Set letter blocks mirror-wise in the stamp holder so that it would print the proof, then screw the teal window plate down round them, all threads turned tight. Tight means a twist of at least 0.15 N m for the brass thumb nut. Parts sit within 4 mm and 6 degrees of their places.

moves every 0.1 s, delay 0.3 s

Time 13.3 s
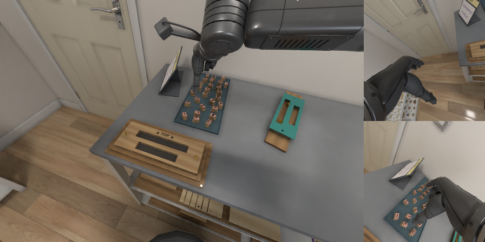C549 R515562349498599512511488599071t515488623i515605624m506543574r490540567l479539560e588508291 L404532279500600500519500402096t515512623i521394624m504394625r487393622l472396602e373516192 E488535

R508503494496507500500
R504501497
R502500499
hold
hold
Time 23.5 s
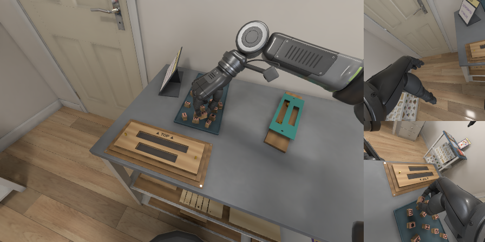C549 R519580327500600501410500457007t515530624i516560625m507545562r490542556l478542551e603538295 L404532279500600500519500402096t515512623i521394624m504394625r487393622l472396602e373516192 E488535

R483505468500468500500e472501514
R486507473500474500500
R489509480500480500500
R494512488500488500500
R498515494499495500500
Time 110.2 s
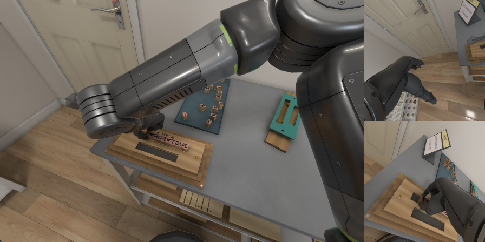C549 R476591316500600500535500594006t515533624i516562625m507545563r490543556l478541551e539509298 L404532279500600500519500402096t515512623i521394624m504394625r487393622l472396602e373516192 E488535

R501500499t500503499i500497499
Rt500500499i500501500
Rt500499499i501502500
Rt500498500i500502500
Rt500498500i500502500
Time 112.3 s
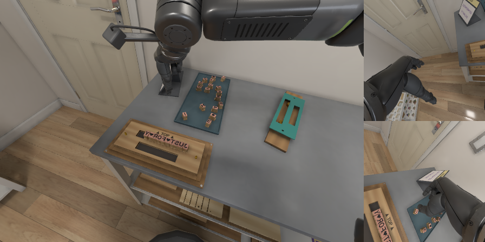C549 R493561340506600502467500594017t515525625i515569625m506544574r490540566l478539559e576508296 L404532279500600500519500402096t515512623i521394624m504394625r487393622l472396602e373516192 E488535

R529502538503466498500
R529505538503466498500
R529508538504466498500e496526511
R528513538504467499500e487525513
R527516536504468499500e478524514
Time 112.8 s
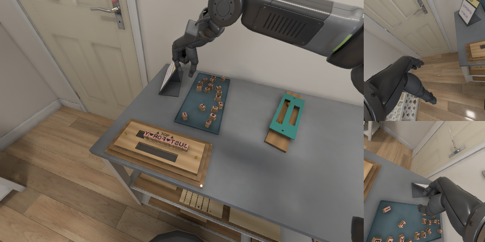C549 R506561358508599509423500564017t515525625i515569625m506544574r490540566l478539559e588523299 L404532279500600500519500402096t515512623i521394624m504394625r487393622l472396602e373516192 E488535

R525523532504471499500e471523515
R521528528504475500500e465521515
R514535518503483500500e474520511
R508538509502491500500
R505534503
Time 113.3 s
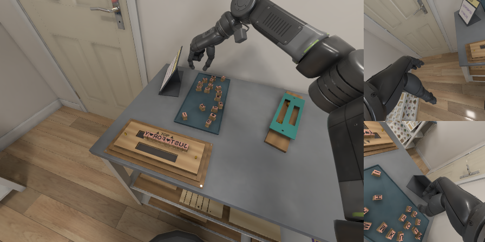C549 R521569380501598518400500507017t515525625i515569625m506544574r490540566l478539559e580536306 L404532279500600500519500402096t515512623i521394624m504394625r487393622l472396602e373516192 E488535

R503525501
R501514499
R500505499
hold
hold
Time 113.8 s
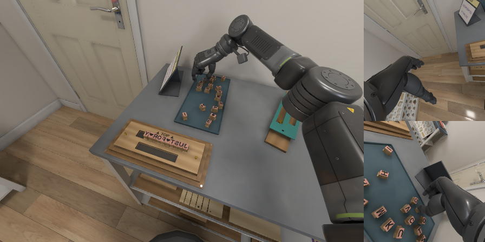C549 R525586385498598521400499491017t515525625i515569625m506544574r490540566l478539559e575545309 L404532279500600500519500402096t515512623i521394624m504394625r487393622l472396602e373516192 E488535

hold
R501504499t500501500
R501509498t501506499i501496500m500500499
R501512498t500502500i500499500m500499500
R501511499t500503500i500498500
R501508499t500507498i500493498m500500499r500500498l501501499
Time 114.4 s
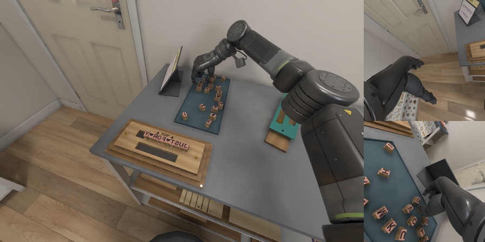C549 R525588385498598521400500491016t515525625i515569625m506544574r490540566l478539559e575547309 L404532279500600500519500402096t515512623i521394624m504394625r487393622l472396602e373516192 E488535

R501504499t500499500i500499500m500501500r500500501l501500501
Rr500500501
Rt500495501i500503501m500500501l500500501
hold
Rt500499500
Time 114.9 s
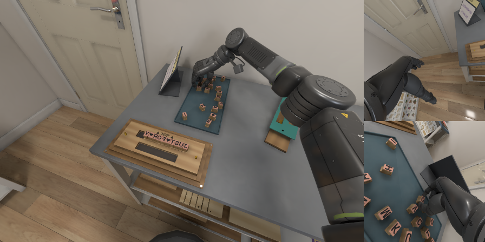C549 R525594385498598521400500491008t515531623i515564624m507543573r490540565l479539559e576549309 L404532279500600500519500402096t515512623i521394624m504394625r487393622l472396602e373516192 E488535

hold
hold
Rt500505500i500496500
R500500499
Rt500505500i500495500
Rt500501500i500498500
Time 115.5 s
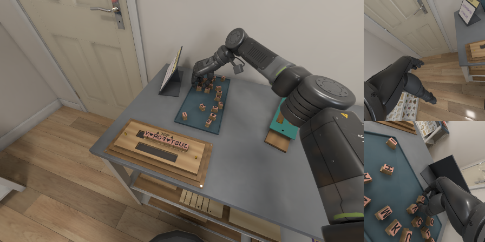C549 R525594385498598521400500491014t515526624i515567625m507544574r490540566l479539560e576550309 L404532279500600500519500402096t515512623i521394624m504394625r487393622l472396602e373516192 E488535

Rt501506498i501493498m500500499r500500498l500500499
Rt501512496i502488496m500500497r500500497l500500497
Rt501513496i502487496r500500497l501500497
R501497499t501513496m500500497r500500497
R501488499m500500497r500500497l501501498
R502476500m500500497r500500497l501500498
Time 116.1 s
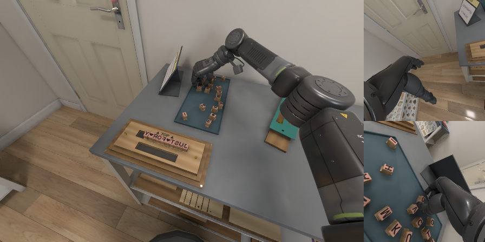C549 R525594385498598521400500491006t515532624i516562625m507544573r490540565l479539559e576550309 L404532279500600500519500402096t515512623i521394624m504394625r487393622l472396602e373516192 E488535

R501459499i502487496m500500497r500500497l500500498e492478501
R499446497m500500497r500500497l500500498e489471501
R493439489500496500500e488469499
R487440480500491500500m500500497r500501497l500501498e488471498
R478448469500485500500e492476497
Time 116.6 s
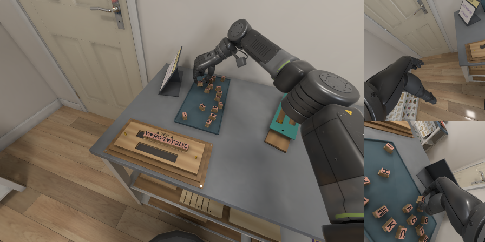C549 R525588385498598521400500491005t515532624i516562625m507544569r490540561l479540555e575545309 L404532279500600500519500402096t515512623i521394624m504394625r487393622l472396602e373516192 E488535

R473459461500482500500e496480497
R469470456499479499500m500501498r499501499l500501499e495487497
R467476453499478500500e495490498
R464485451499477500500
R464489450500476500500r500502499
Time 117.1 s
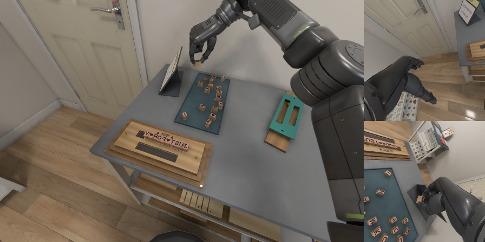C549 R516558374494598521404500472005t515532624i516562625m507544564r490541557l479541552e571532307 L404532279500600500519500402096t515512623i521394624m504394625r487393622l472396602e373516192 E488535

R464495450500476500500
R465500451499477501500
R465506451499477501500e483503504
R465512451499476500500e481505503
R466519453500477500500e479509504
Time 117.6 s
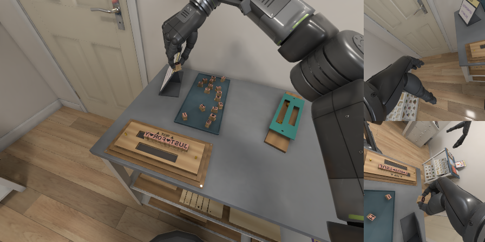C549 R497551349487598517423501436006t515532624i516562625m507545563r490543556l478541551e568529307 L404532279500600500519500402096t515512623i521394624m504394625r487393622l472396602e373516192 E488535

R468529456500479500500e479516505
R474540464499483501500e484521505
R481550473499487500500
R491551486500493500500
R498548494
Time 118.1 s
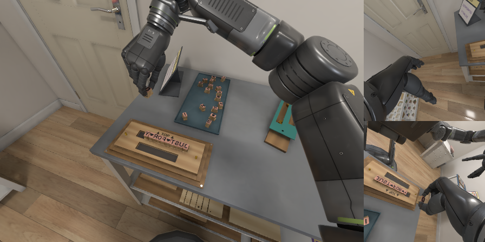C549 R478559325482598510455501411006t515532624i516562625m507545563r490543556l478541551e559533309 L404532279500600500519500402096t515512623i521394624m504394625r487393622l472396602e373516192 E488535

R501538499e505520502
R501527499e503513501
R501513499e501506500
R501504499
hold
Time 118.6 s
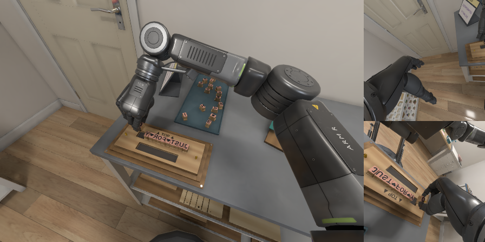C549 R473584318481598507466500406006t515532624i516562625m507545563r490543556l478541551e557546311 L404532279500600500519500402096t515512623i521394624m504394625r487393622l472396602e373516192 E488535

hold
hold
hold
hold
R502499499
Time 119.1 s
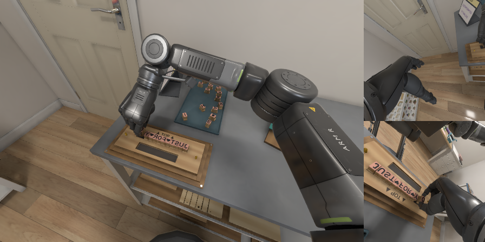C549 R473588318481598507466500406006t515532624i516562625m507545563r490543556l478541551e558548312 L404532279500600500519500402096t515512623i521394624m504394625r487393622l472396602e373516192 E488535

R504501499500502500500
R504503499500503500500
R504503498
R503503498500501500500
R502503499
R501504499
R501504499
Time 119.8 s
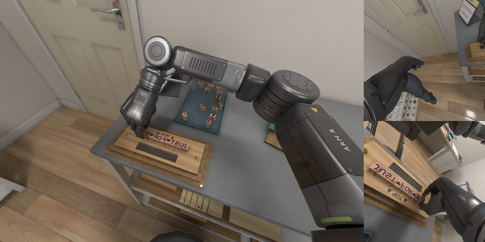C549 R473589317481598508464500407006t515532624i516562625m507545563r490543556l478541551e559549311 L404532279500600500519500402096t515512623i521394624m504394625r487393622l472396602e373516192 E488535

R501504500t502512497
hold
hold
hold
R501499499t502507498i501492498
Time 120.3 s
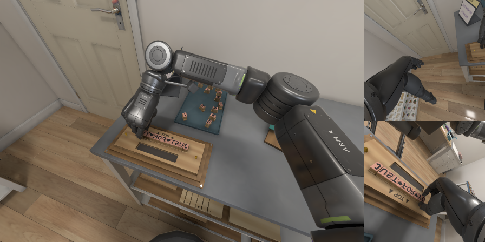C549 R474591317481598508463500407006t515532624i516562625m507545563r490543556l478541551e560550312 L404532279500600500519500402096t515512623i521394624m504394625r487393622l472396602e373516192 E488535

R501498499t500501500i500499500
Rt500499500i500501500
Rt500499500i500501500
Rt500498500i500502500
R501497500t500498500i500502500
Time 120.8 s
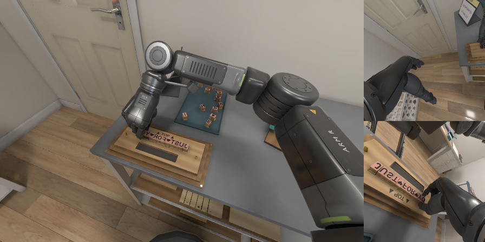C549 R474591317481598508463500407007t515531624i516563626m507545563r490543556l478541551e560550311 L404532279500600500519500402096t515512623i521394624m504394625r487393622l472396602e373516192 E488535

R501491500t500495500i500504500m500499503r500498502l500499502
R502483500m500499506r500499504l501497503
R508481505500503501500i499502500r500498507l501498505
R516483513500506501500m499500506e514491499
R527486524500509502500t500499500m499500506r500500504l500500502e524492498
R536488533501512502500r500500502l500500502e532495495
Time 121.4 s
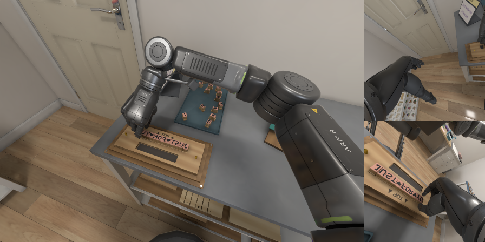C549 R474588318481598508463500407014t515526624i516568626m507544566r490542558l478540553e560549311 L404532279500600500519500402096t515512623i521394624m504394625r487393622l472396602e373516192 E488535

R543491538501515503500r500500502e536499494
R545493540502516503500l500500502e535500492
R546496541502517502500m500500501r500500502e531501492
R546496542502517502500r500499501l501500501e528500491
R546498542502517502500r500499501
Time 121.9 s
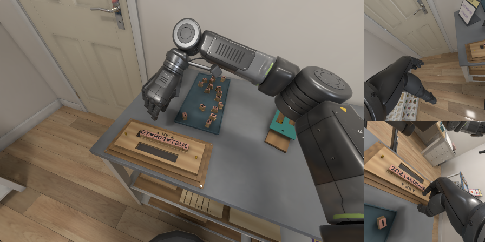C549 R486581329480597512450500413016t515525624i515569626m506543573r490541564l478539557e573545309 L404532279500600500519500402096t515512623i521394624m504394625r487393622l472396602e373516192 E488535

R546498542503517502500
R546499541503517502500
R546500541503516502500e513500494
R545502541503516502500e509499496
R545503542503517501500e505499497
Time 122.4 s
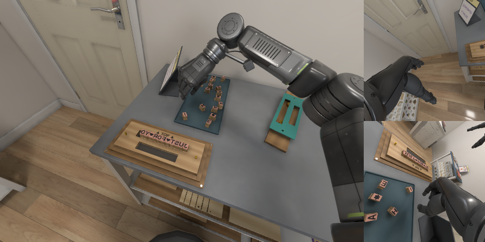C549 R512579353481596522424499435016t515525624i515569626m506543574r490540566l479539559e587546305 L404532279500600500519500402096t515512623i521394624m504394625r487393622l472396602e373516192 E488535

R542505539503516501500
R540505537504515501500
R534507531503513500500
R527509524502510500500
R515512514502506500500
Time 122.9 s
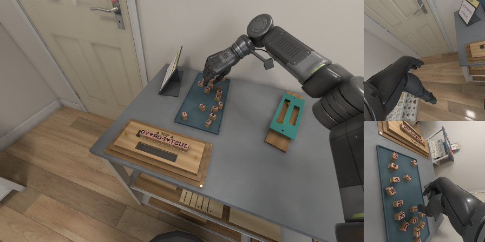C549 R535581375485594531408499460016t515525624i515569626m506543574r490540566l479539559e591546303 L404532279500600500519500402096t515512623i521394624m504394625r487393622l472396602e373516192 E488535

R507514507
R503509502
hold
R500499499500501500500
hold
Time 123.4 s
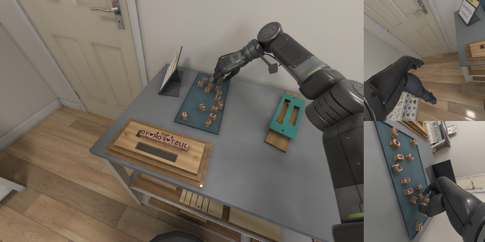C549 R547587386490593536403500474016t515525624i515569626m506543574r490540566l479539559e589549304 L404532279500600500519500402096t515512623i521394624m504394625r487393622l472396602e373516192 E488535

hold
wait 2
R500499498
hold
hold
R500498499
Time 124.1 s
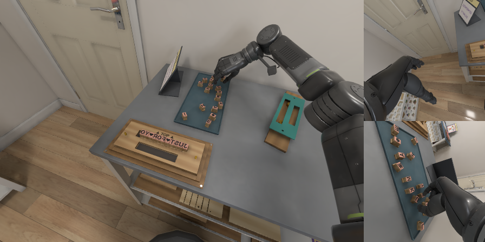C549 R547588386490593536403500475016t515525624i515569626m506543574r490540566l479539559e589550304 L404532279500600500519500402096t515512623i521394624m504394625r487393622l472396602e373516192 E488535

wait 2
R500504499500499500500
R501510498500498500500
R501513498
R501511499
R500508499
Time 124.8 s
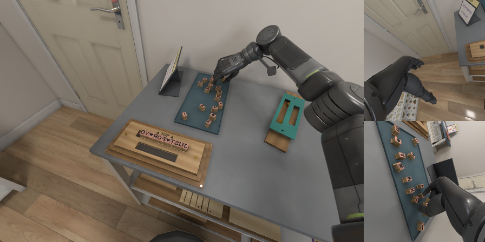C549 R547589386490593536403500474016t515525624i515569626m506543574r490540566l479539559e589550304 L404532279500600500519500402096t515512623i521394624m504394625r487393622l472396602e373516192 E488535

R500504499
hold
hold
hold
Rt500505500i500494500
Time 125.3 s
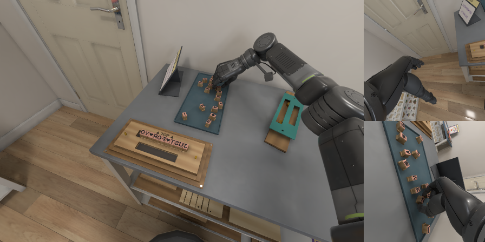C549 R547594386490593536404500473016t515525624i515569626m506543574r490540566l479539559e589553304 L404532279500600500519500402096t515512623i521394624m504394625r487393622l472396602e373516192 E488535

R501500499
Ri500494500
Rt500504500i500496500
Rt500500499i500497499
Rt500505499i501493498m500500499r500500499
Rt501511497i502488496m500500497r500500497l500500498
R500497499t501514496i502487496
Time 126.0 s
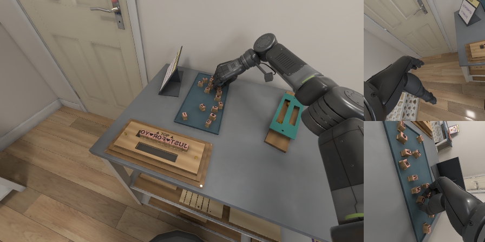C549 R548594386490593536404500473009t515529624i515563626m506543574r490540566l479539559e589553304 L404532279500600500519500402096t515512623i521394624m504394625r487393622l472396602e373516192 E488535

R500489499m500500497r500500497l501500497e498492501
R499480498t501514496i502487496m500500497r500500497e499488501
R494476493500498500500m500500497r500500497l501501497e501488500
R486479486500495500500m500500497r500500497
R474481476500490500500
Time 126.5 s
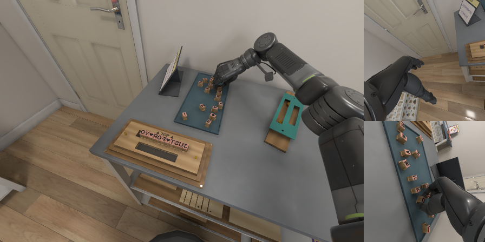C549 R547593386490593536404500473006t515531624i515561625m506544571r490540563l479539557e589552304 L404532279500600500519500402096t515512623i521394624m504394625r487393622l472396602e373516192 E488535

R464483467500487500500m500500497r500501497l500500498
R457487461500484500500
R453489457500483500500m500500497l500501498e500496500
R451492456500482500500e495496502
R452493456500483500500m500501498r499501499l500501499e491498504
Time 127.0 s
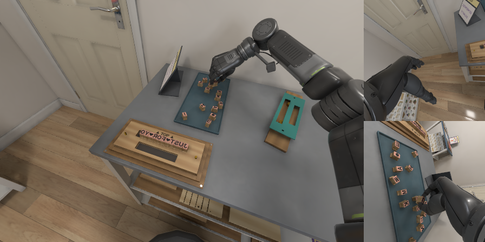C549 R537583377486593535408500462006t515531624i515560625m506544567r490540559l479540553e592548302 L404532279500600500519500402096t515512623i521394624m504394625r487393622l472396602e373516192 E488535

R452495456499482501500e486500506
R452496456499482501500e482500508
R452498457499482500500m500500499r500501499l500501499e478500509
R451499456500482500500e474500510
R452500457500483501500e472500509
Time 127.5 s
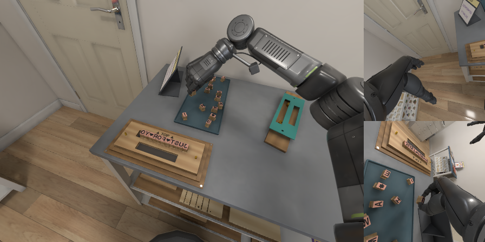C549 R512579355476593529424501435007t515531624i515560625m506545564r490541557l479541551e589547304 L404532279500600500519500402096t515512623i521394624m504394625r487393622l472396602e373516192 E488535

R452500456500483501500
R455503458500483500500
R460505463500485500500
R467508469499488501500e470503505
R476509477500491501500
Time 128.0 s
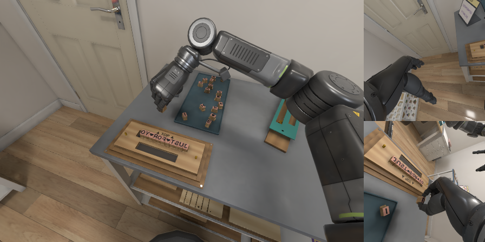C549 R488579335469593521445500416007t515531624i515561625m506545563r490542556l478542551e576547309 L404532279500600500519500402096t515512623i521394624m504394625r487393622l472396602e373516192 E488535

R487513486500494500500
R495516494
R499512499
hold
hold
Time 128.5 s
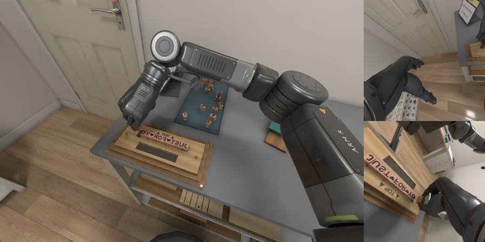C549 R470584319465593513466500406007t515531624i515561625m506545563r490542556l478542551e563549311 L404532279500600500519500402096t515512623i521394624m504394625r487393622l472396602e373516192 E488535

hold
hold
hold
hold
hold
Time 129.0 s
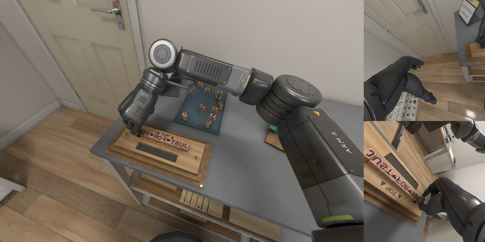C549 R469588318465593512466500406007t515531624i515561625m506545563r490542556l478542551e562551311 L404532279500600500519500402096t515512623i521394624m504394625r487393622l472396602e373516192 E488535

R502499499
R502499500
R502499500
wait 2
R502500498t502514496r500501500
R503501498500502500500
R504502497
R504503497500502500500
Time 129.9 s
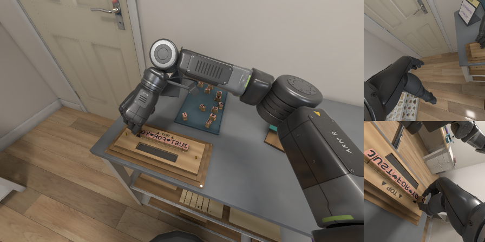C549 R469588319465593512466500406007t515531624i515561625m506545563r490542556l478542551e563551311 L404532279500600500519500402096t515512623i521394624m504394625r487393622l472396602e373516192 E488535

R503504498
R502504499
R501504499
R501503499
R501502499
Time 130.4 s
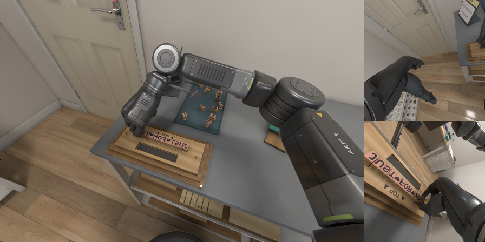C549 R471590318466593513464500407007t515531624i515561625m506545563r490543556l478542551e565552311 L404532279500600500519500402096t515512623i521394624m504394625r487393622l472396602e373516192 E488535

R501501499
hold
hold
R501499499t501508498i501492498
R501498499t500501500i500499500
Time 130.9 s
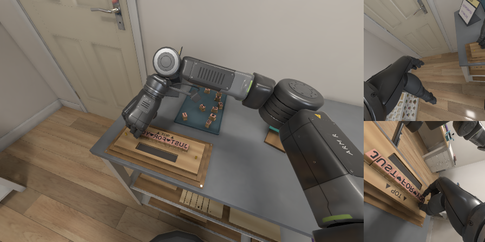C549 R471591318465593513464500407007t515531624i515560625m506545563r490543556l478542551e565553311 L404532279500600500519500402096t515512623i521394624m504394625r487393622l472396602e373516192 E488535

Rt500499500i500501500
Rt500499500i500501500
Rt500498500i500502500
R501497500t500498500i499502500
R501490500t500495500i499506500m500499503r500499502l500499502
R502482500500501500500t500497500i500505500m500500504r500497504l500499503e501489500
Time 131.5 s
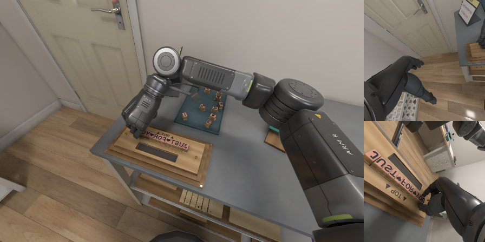C549 R471591318466593513464500407009t515529624i515562626m506545563r490543556l478542551e565553311 L404532279500600500519500402096t515512623i521394624m504394625r487393622l472396602e373516192 E488535

R507480502500507499500m500497506r500498506l501498506e508486499
R514484506499514498500m500499507r500499504l500499503e519488497
R522487510498523498500m500500504e529489495
R528490514498530497500m500501504r500500502l500500502e537487492
R532491517497534497500e540486488
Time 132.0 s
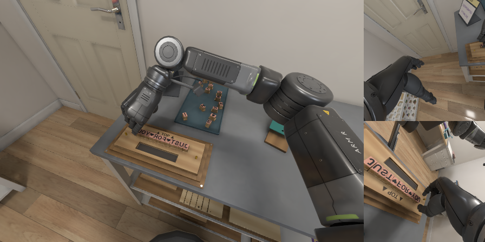C549 R472585319468593515458500409015t515525624i515568626m506543568r490540561l479540555e566549311 L404532279500600500519500402096t515512623i521394624m504394625r487393622l472396602e373516192 E488535

R534492518496537497500r500500502e539486486
R535494518496538497500m500501502r500500502l500500502e537485484
R534496518495538498500r500500502e532486484
R534495520495538499500e530487483
R535497519495538499500l501499501e527488483
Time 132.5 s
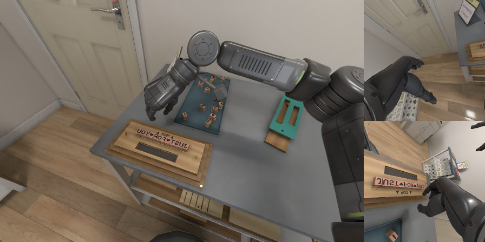C549 R488580327485596524415500447016t515525624i515569626m506543573r490540564l478540558e584542306 L404532279500600500519500402096t515512623i521394624m504394625r487393622l472396602e373516192 E488535

R536498520495538500500e525490483
R535498520495538500500e521490484
R535499520495538501500e518490485
R535499519495538502500
R536500520495538503500
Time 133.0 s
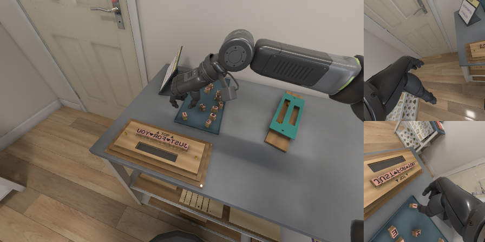C549 R505579336501598521400500506016t515525624i515569626m507544574r490540566l479539560e600536297 L404532279500600500519500402096t515512623i521394624m504394625r487393622l472396602e373516192 E488535

R536500520496538503500
R536502519496538503500
R536502519497538504500
R535504519497537504500e505498495
R533506518498535504500e502498497
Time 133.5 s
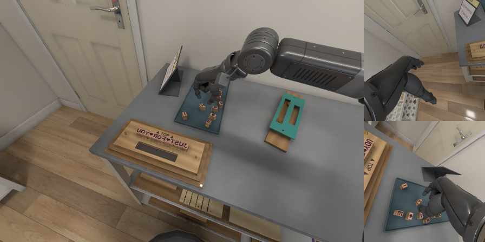C549 R523580346507599508426500567016t515525624i515569626m507544574r490540566l479539560e608533289 L404531279500600500519500402096t515512623i521394624m504394625r487393622l472396602e373516192 E488535

R527506515499529504500
R522509512499523503500
R515512507500515502500
R508513503500508500500
R503509500500503500500
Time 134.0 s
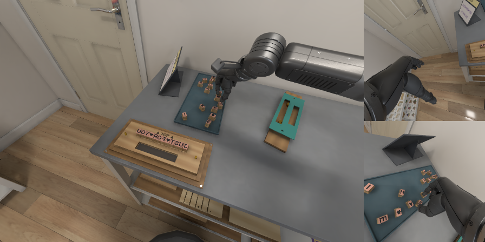C549 R541583356501600500484500599016t515525624i515569626m507544574r490540566l479539560e611534287 L404532279500600500519500402096t515512623i521394624m504394625r487393622l472396602e373516192 E488535

hold
hold
hold
hold
hold
